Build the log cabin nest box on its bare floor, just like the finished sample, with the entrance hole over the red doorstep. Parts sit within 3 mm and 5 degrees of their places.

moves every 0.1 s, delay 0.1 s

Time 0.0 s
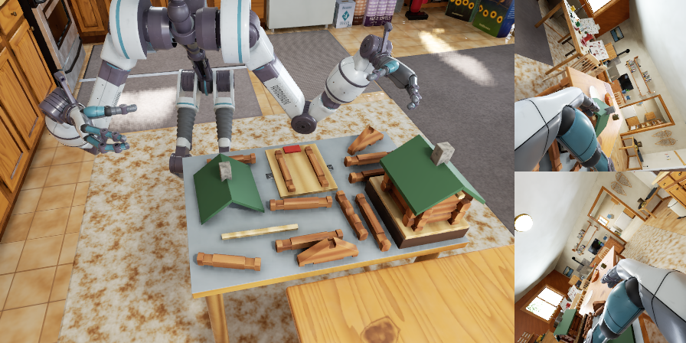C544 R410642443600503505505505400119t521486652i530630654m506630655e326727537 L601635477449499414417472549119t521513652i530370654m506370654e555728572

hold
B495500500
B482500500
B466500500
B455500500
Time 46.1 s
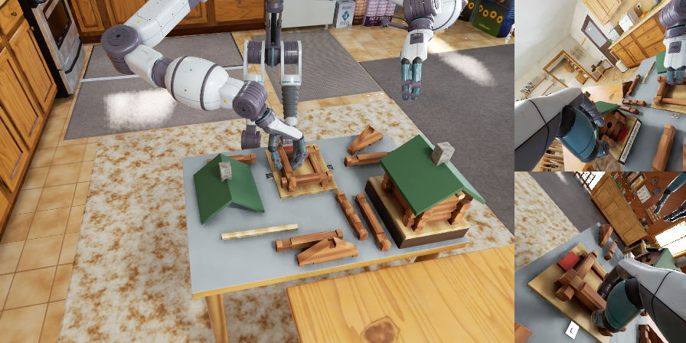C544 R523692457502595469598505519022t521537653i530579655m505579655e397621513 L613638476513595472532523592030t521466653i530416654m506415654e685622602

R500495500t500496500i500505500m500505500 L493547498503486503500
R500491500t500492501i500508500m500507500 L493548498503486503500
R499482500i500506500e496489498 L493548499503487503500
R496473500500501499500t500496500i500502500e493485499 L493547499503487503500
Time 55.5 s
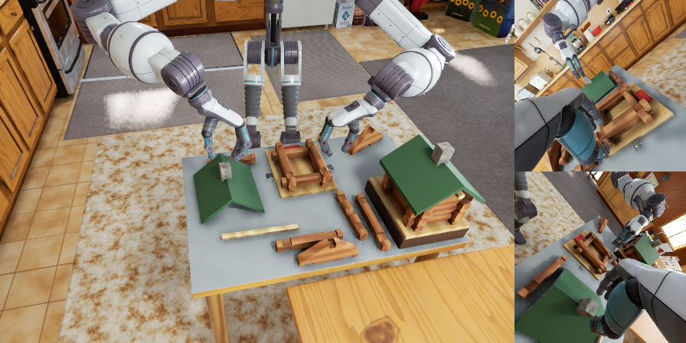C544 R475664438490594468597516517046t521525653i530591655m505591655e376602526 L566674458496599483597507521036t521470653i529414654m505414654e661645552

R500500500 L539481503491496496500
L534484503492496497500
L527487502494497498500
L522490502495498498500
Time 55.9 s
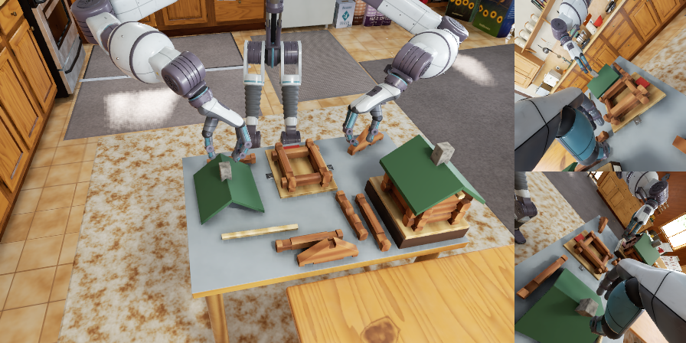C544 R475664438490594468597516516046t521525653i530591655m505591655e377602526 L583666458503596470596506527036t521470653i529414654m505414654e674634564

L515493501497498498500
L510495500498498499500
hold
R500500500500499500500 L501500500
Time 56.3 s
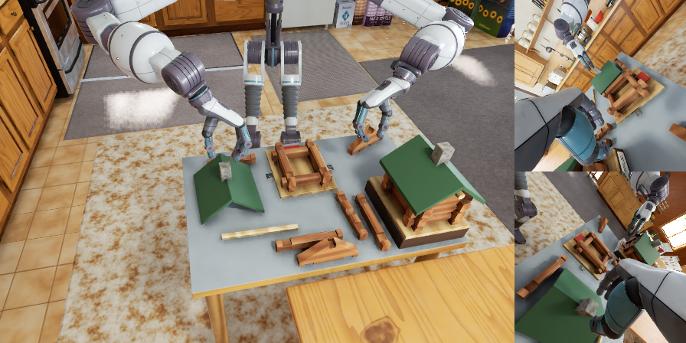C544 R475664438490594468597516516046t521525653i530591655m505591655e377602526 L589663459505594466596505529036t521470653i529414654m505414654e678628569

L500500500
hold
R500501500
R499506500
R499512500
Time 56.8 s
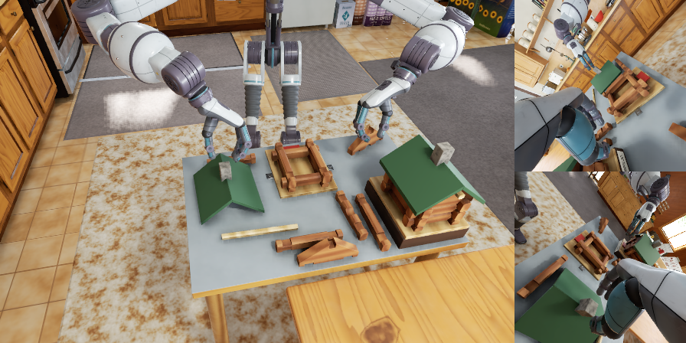C544 R475664438490594467597516517046t521525653i530591655m505591655e377602525 L589663459505594466596505529036t521470653i529414654m505414654e678627570

R499517500
R500519499e501504500
R500517500
R500514500499500500500
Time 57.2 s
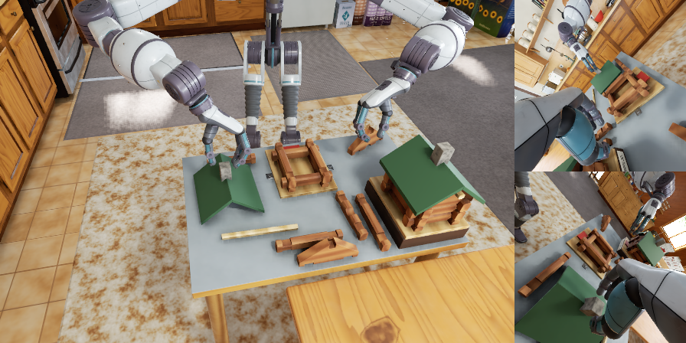C544 R475671438490594468597516517046t521525653i530591655m505591655e377605526 L589663459505594466596505529036t521470653i529414654m505414654e678627570

R500511501
R500507501
R500503500
hold
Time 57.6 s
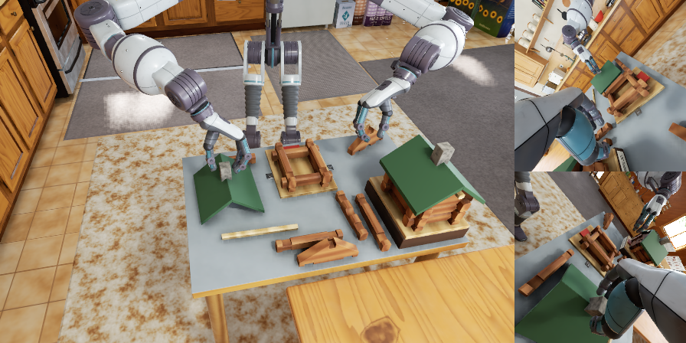C544 R475676438490594467597516517046t521525653i530591655m505591655e377607526 L589663459505594466596505529036t521470653i529414654m505414654e678627570

hold
Rt500503500i500498500m500497500
Rt500506500i500495500m500494500
Rt500509500i500491500m500491500
Rt500510500m500494500
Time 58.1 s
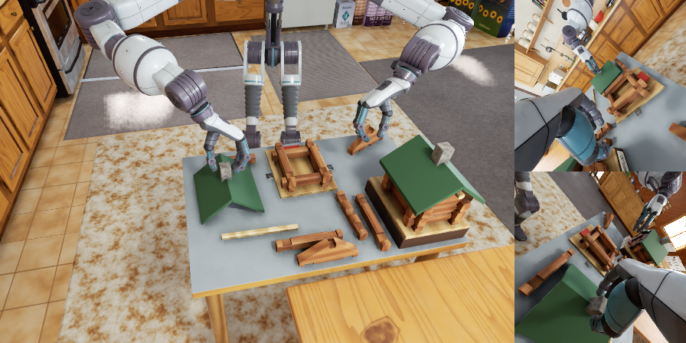C544 R475676438490594467597516517039t521528653i530588655m505587655e377607526 L589663459505594466596505529036t521470653i529414654m505414654e678627570

Rt500503500i500495500m500494500
Rt500499500i500499500m500498499
Rt501512497i499490498m501494498
Rt503527491i499482494m501491496
Rt504537486i499476491m501488495
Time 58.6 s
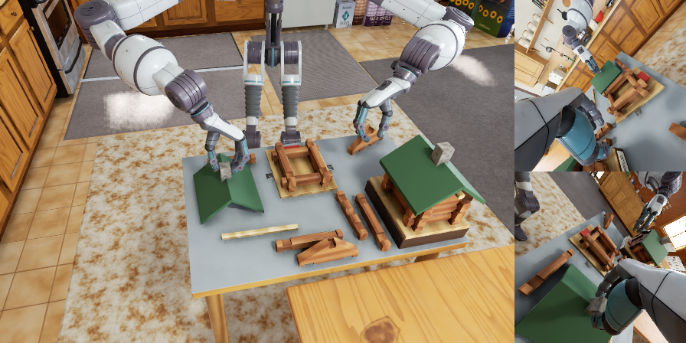C544 R475676438490594467597516517028t521533653i530582655m506582655e377607526 L589663459505594466596505529036t521470653i529414654m505414654e678627570

R500496500m500488495
R500491499t504536486i500476491m500487495
R500484495500501501500t504535487
R500481491500503500500
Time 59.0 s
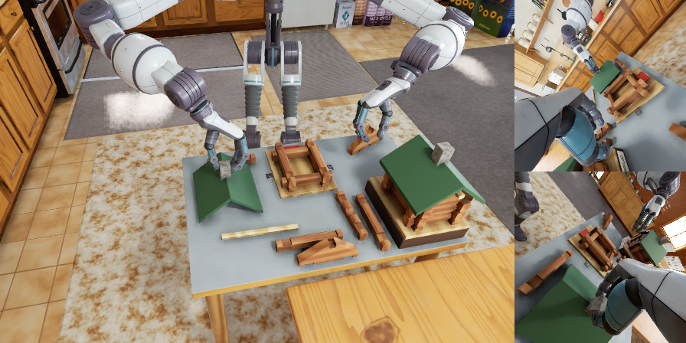C544 R475674438490594467597516517026t521535652i530581654m505582654e377606526 L589663459505594466596505529036t521470653i529414654m505414654e678627570

R501490485500505500500t503533488i499477492
R500504481500506500500t503531490i499478493m501488496
R500512485500505500500t503529490i499479493e507504494
R500514493t503528491i499480493m501489496e504503497
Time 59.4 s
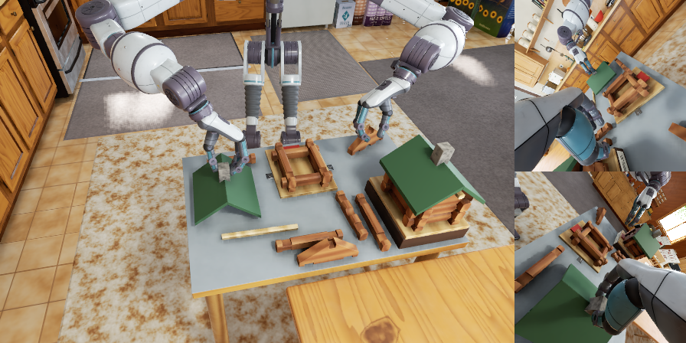C544 R475672431488594468598516510026t521535652i530582655m506582655e380605523 L589663459505594466596505529036t521470653i529414654m505414654e678627570

R500511499t503526492i499480494e502502499
R500507501500500500500i500481494m500489496
R500502501t502526492
Rt502526492i500482494m500491497
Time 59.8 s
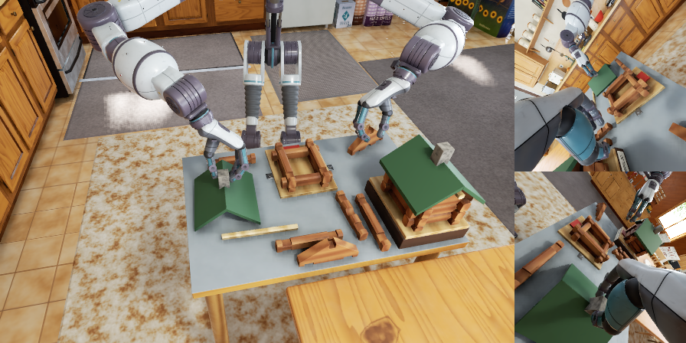C544 R475676430488594468598516509027t522534653i530581655m506581654e381607522 L589663459505594466596505529036t521470653i529414654m505414654e678627570

hold
hold
Rt502527491i499481494m500490497
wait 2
R500502500t501514496i500490497m501495498 L495501500500498501500
Rt501500500i501500500m501500500 L488502501500496502500
Rt500499500i500501500m500501500 L478505502501492503500
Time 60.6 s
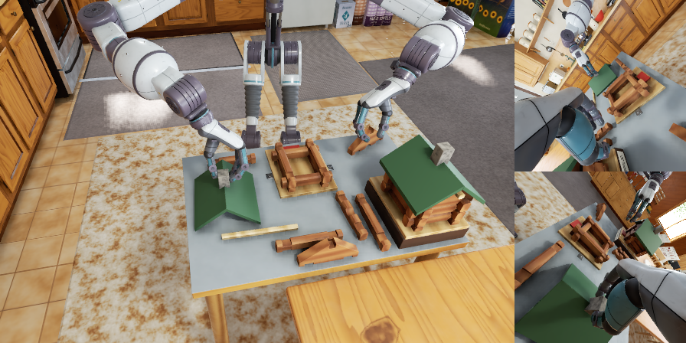C544 R475676430488594468598516509027t522534653i530581655m505581655e381607522 L588663459505594466595506530036t521470653i529414654m505414654e678628570

R500501500i500501500 L470506503502489505500
R499500500i500501500m500501500 L463508503502487506500
R500497500t500500499i500501500m500502500 L458509504502485507500
R500494500t500496500i500505500m500506500 L455510505503483507500
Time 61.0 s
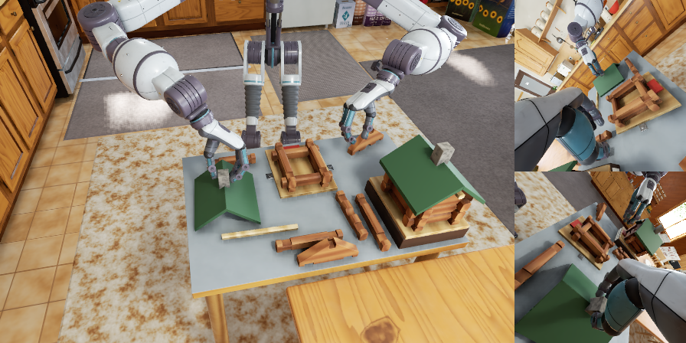C544 R475676430488594468598516509031t522531653i530583655m506583655e381607522 L576666460504595470589511545036t521470653i529414654m505414654e673636567

R500489500t500493500i500508500m500508500 L455509505503483507500
R500479500t500493501i500506500m500506500 L456509505502484507500
R497471499500501499500t500497501 L456510505502484507500
R485471496499505497500 L455510505502483507500
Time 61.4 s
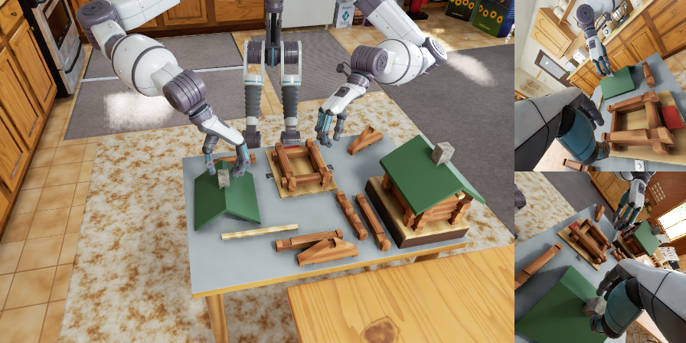C544 R475671430488594468598516509044t522526653i530590655m506590655e380605522 L556670462500597475573517566036t521470653i529414654m505414654e659654562

R472478493499510494500t500501500e481491518 L455510505502483507500
R463489491498512491500e478496524 L454510506502484507500
R461498491498513491500 L454510505502484507500
R465502492498512492500 L455510504502483507500
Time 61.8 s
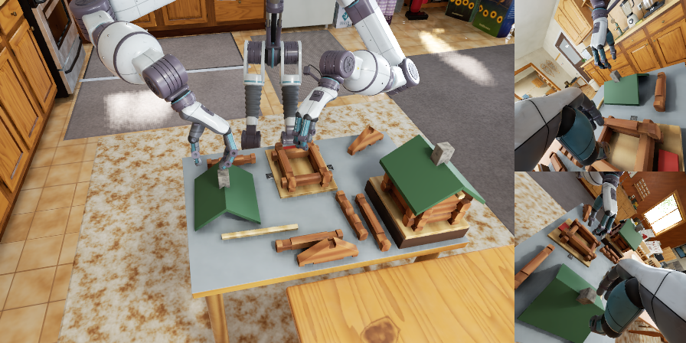C544 R465662428491594468600508496045t522525653i530590655m506591655e373602529 L537675465495597478552522583036t521470653i529414654m505414654e638673559

R470503492498510493500 L456511505503483507500
R476502493498508494500 L456512506503484506500
R481501495499507496500 L455511505502484506500
R487502497499505497500 L455511505502483507500e440521507
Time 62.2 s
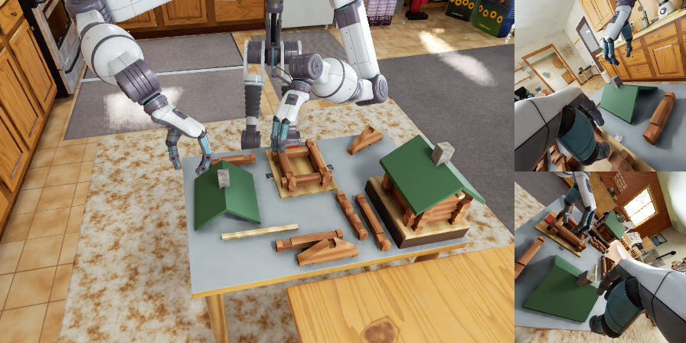C544 R450662424497594466598496479045t522525653i530590655m506591655e366604539 L515680467488597480524522594036t521470653i529414654m505414654e605691561

R491501498499503498500 L455512506503483507500e444516506
L455511506503484506500e459506493
L457511505502485506500e473498481
L463511504502486506500e472499488
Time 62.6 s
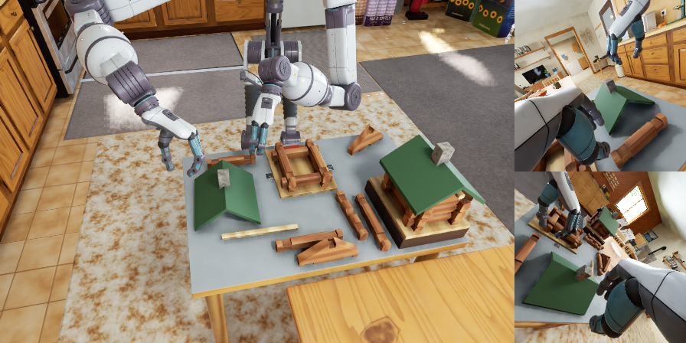C544 R447663423498594466597493475045t522525653i530590655m506591655e365604541 L497684469483597481500520598036t521470653i529414654m505414654e589695561

L468511504502488505500e465504501
L473510504502491504500
R499500501 L479511504501493503500
L488510501500496502500
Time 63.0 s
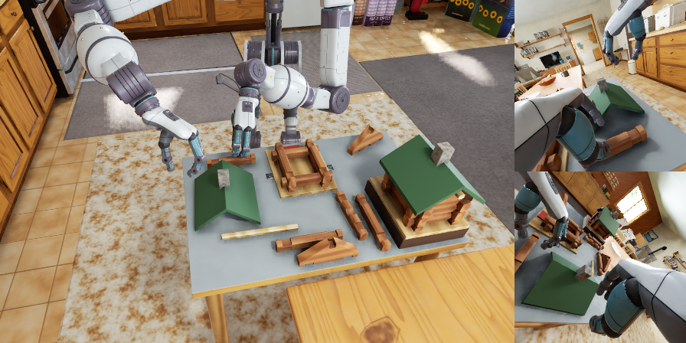C544 R447663423497594466597494475045t522525653i530590655m506591655e365604541 L483689471479596480481516597036t521470653i529414654m505414654e576696560

L495510500
L500506500
hold
hold
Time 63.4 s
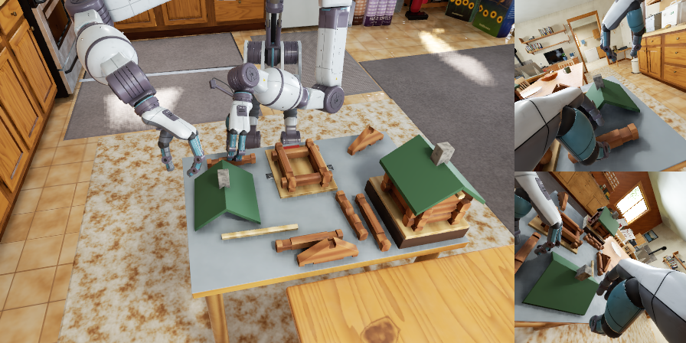C544 R447663423497594466597494475045t522525653i530590655m506591655e365604541 L479692471478595479477516596036t521470653i529414654m505414654e573696563

hold
L500506500501500500500
L500511500
L500514500
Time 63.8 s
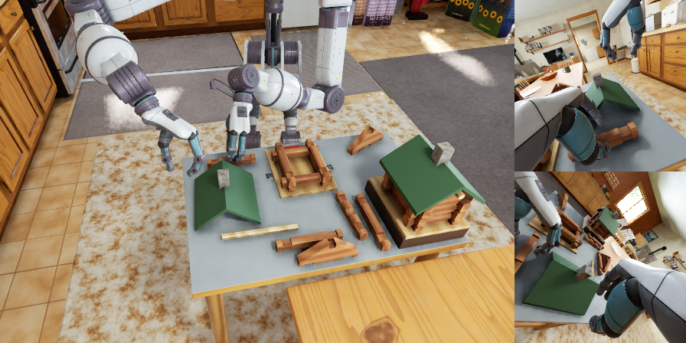C544 R447663423497594466597494475045t522525653i530590655m506591655e365604541 L479694472478596480477515596036t521470653i529414654m505414654e573697563

L500515499e506500503
L500512500
L500507500
hold
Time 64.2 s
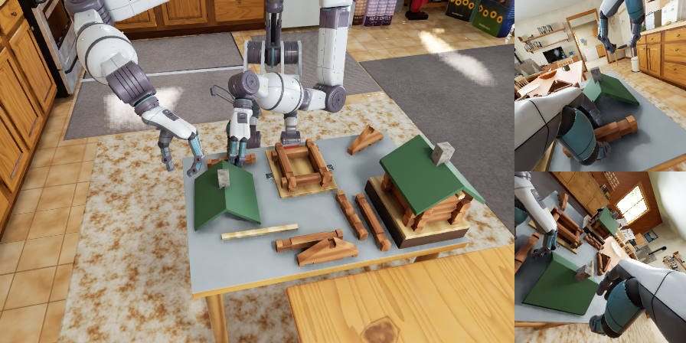C544 R447663423497594466597494475045t522525653i530590655m506591655e365604541 L479699471478596480477515596036t521470653i529414654m505414654e575697565

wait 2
L500501500t500497500i501503500m501503500
Lt500493500i501506500m501507500
L500501500t500490500i500509500m500510500
L500501500t500497500i500502500m500501500
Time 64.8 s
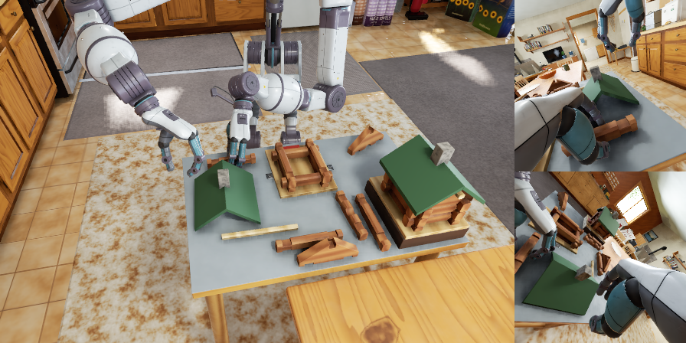C544 R447663423497594466597494475045t522525653i530590655m506591655e365604541 L479700471478596480477515596030t521468653i530417654m506416654e575697565

Lt501486496i500509497m500504498
L500499500t503474491i500516494m500507496
L500494500t504465486i499523491m500512495
L500487500t504467487i499522492
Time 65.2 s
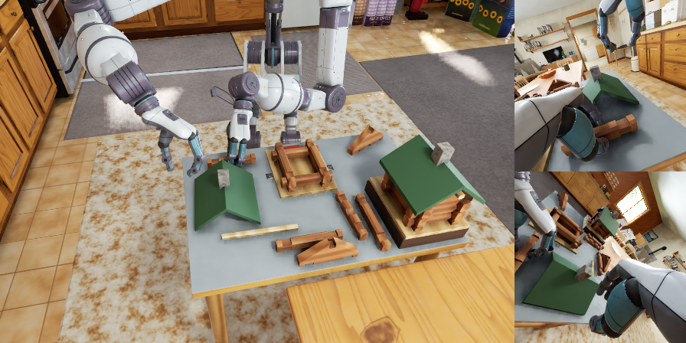C544 R447663423497594466597494475045t522525653i530590655m506591655e365604541 L479700471478596480477515596019t521461652i530422654m506421653e575697565

L502476500i499523492
L505467499e496496485
L517464497501500500500e504495484
L532466496e513495488
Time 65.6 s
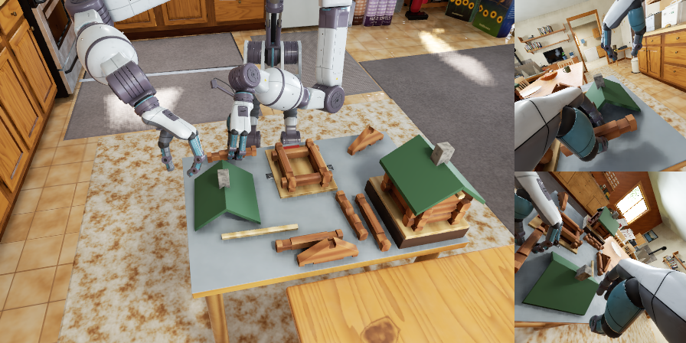C544 R447663424498594466597494475045t522525653i530590655m506591655e365604541 L480690471478595480477515596018t521460652i529423654m505422653e573696562

L542473500e524497496
L548482506501500500500e531499503
L550489507e536499509
L550492505501499500500e537498510
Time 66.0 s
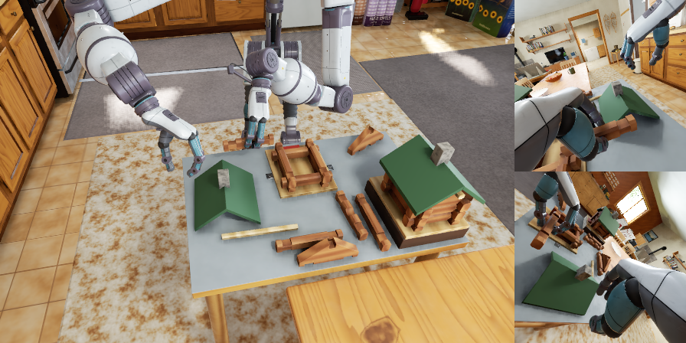C544 R447663423498594466597494475045t522525653i530590655m506591655e365604541 L497679471478596481477514596018t521460652i529423654m505422653e583695560

L550494495502499500500e536495506
L547496484e533493500
L541496471e526490492
L536498463501499499500e520489486
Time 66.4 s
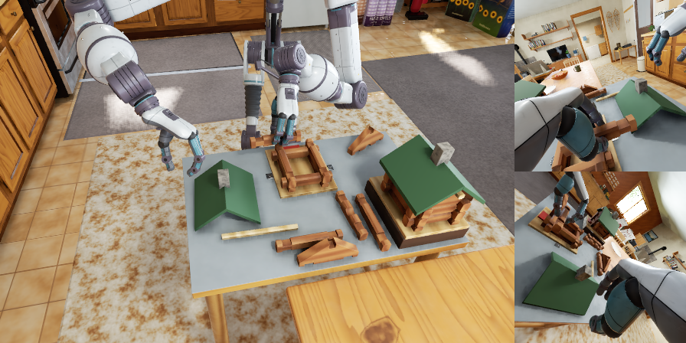C544 R447663424498594466597494475045t522525653i530590655m506591655e365604541 L518675469477596483476512596018t521461652i529423654m505422653e599693563

L532497459e515488482
L529498461501499500500e513489484
L528500468e514491489
L527504476
